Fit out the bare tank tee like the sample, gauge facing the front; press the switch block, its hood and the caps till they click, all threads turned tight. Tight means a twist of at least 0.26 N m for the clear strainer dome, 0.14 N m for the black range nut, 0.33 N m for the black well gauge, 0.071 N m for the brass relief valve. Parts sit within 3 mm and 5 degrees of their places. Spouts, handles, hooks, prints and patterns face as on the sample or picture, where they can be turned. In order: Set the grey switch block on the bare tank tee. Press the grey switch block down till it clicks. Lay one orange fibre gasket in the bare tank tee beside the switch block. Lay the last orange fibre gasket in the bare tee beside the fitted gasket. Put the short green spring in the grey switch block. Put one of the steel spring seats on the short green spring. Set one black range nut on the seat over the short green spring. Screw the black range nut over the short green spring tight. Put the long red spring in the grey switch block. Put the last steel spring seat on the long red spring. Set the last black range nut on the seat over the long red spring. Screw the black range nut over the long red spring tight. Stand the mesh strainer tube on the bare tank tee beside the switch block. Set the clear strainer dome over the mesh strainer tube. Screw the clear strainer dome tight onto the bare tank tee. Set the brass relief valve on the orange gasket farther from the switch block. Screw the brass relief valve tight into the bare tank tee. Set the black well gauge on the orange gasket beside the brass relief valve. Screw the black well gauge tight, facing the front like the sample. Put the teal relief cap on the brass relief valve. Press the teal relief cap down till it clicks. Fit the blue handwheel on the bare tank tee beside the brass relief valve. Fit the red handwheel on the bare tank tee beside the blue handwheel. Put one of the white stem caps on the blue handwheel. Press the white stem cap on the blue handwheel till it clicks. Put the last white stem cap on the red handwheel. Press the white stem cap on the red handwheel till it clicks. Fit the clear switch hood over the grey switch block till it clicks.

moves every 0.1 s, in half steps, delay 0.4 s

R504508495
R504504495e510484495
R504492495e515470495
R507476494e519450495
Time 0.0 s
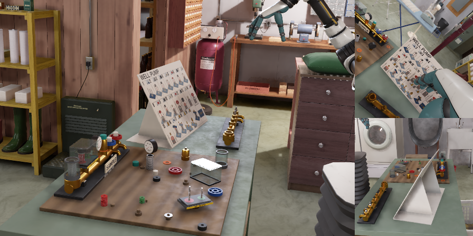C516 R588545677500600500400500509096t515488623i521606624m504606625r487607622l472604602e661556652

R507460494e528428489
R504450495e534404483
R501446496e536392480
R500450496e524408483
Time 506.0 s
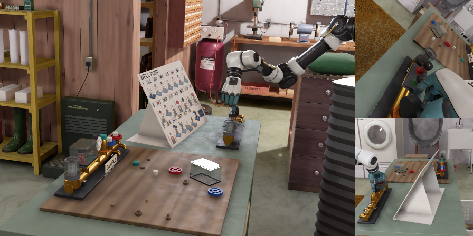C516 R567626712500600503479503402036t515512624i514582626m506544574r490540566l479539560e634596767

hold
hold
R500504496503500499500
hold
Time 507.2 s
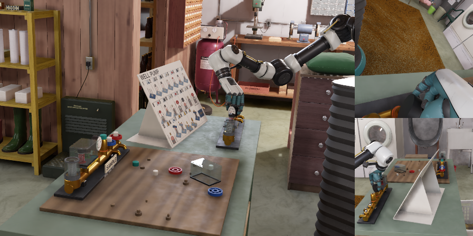C516 R567625712499600503558503418031t515515624i515579626m506544574r490540566l479539560e624590748

R500508496499584502500t503528493i504473492m500500497r500500497
R500508496499602502500t504532491i504470491m500500497l501500497
R501510492499602502500t504532491i504469490m500500497r500500497
R501512487498600499500i503468490m500500497r500500497l501500498
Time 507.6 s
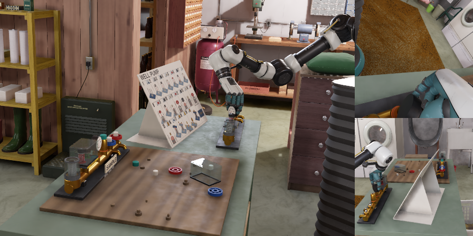C516 R567625711499600503553503415028t514516624i515576626m506544574r490540566l479539560e624590749

R499512487497598501500m500500497r500500497l500500498
R499512487499598502500m500500497r500500497l500500498
R497512486499602504500
R496512488499608504500m500500497r500501497l500501498
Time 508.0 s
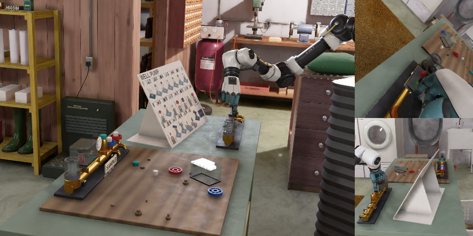C516 R567625712500600503487503401025t514519624i516575625m506544570r490540562l479539557e632595766

R495510490499610504500
R495510490500614504500m500500497l500501498
R497510492501614503500m500501498r499501498l500501498
R498508493501616503500
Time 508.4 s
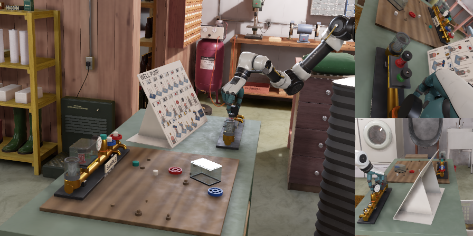C516 R567625712501600502425502434026t514518624i514575625m506544567r490540559l479539554e643603767

R498508495503614503500
R498508495503616503500t506531491m500501499r500502499
R500508496501614503500
R500506494501596503500
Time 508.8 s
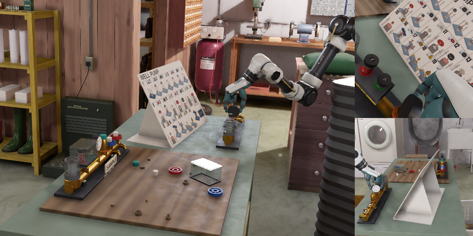C516 R567625712501600500400501505026t513519624i514575625m507544564r490541557l478541552e652612744

R498506493501556503500
hold
hold
hold
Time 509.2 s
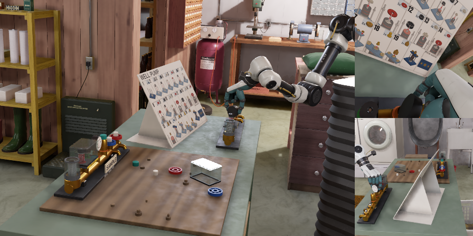C516 R567625712500600500432500573026t514519624i514576625m506545563r490543556l478541551e651608724

R498506493504500500500t503517497i503481497
R499506491506498500500t500502500i500498500
R497506492506492500500t500498500i500502500
R498506495504480501500t500496500i500503500
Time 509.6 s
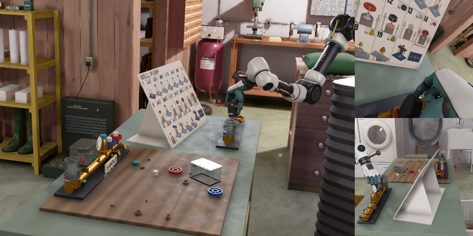C516 R567625712499600500444499583026t514519624i514576625m506546563r490543556l478541551e649605720

R498508495502446501500t500492500i500505500m500499502r500499502l500499502
R499508497501414498500t501493500i502505500m500499506r500498504l500499503
R499508497501394498500t501496500i501502500r500497505
R498506495501390498500t501500500i501499500m500500506r500499506l501499505
